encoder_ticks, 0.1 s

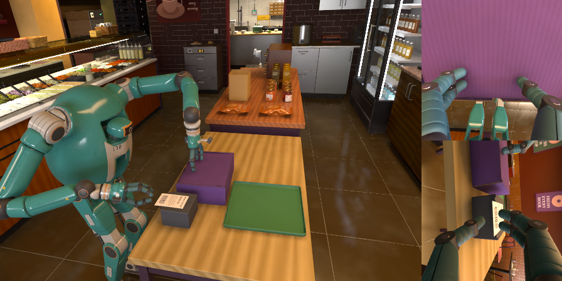R joints -12 42 -7 137 30 -28 13, 395 -214 85, 85 45 -29, 31 3 95, 22, tips 0 -20 146, 12 19 147, -12 19 147. L joints 104 39 -92 88 -81 74 -16, 493 51 102, 3 1 -100, 11 -99 -1, 85, tips 0 51 146, 12 -50 146, -12 -51 146. Torso joints 474. Base. Camera 942 -988 751, -31 85 -43, 95 32 -4
1911,2528,1971,3606,2395,1732,2201,22,0,-20,146,12,19,147,-12,19,147,3236,2496,998,3046,1122,2887,1867,85,0,51,146,12,-50,146,-12,-51,146,474,0,0,2048

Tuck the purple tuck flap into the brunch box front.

1915,2531,1971,3606,2397,1730,2202,17,0,-16,146,12,15,147,-12,15,147,3234,2493,995,3043,1120,2886,1868,86,0,53,145,12,-51,147,-12,-49,147,473,0,0,2048
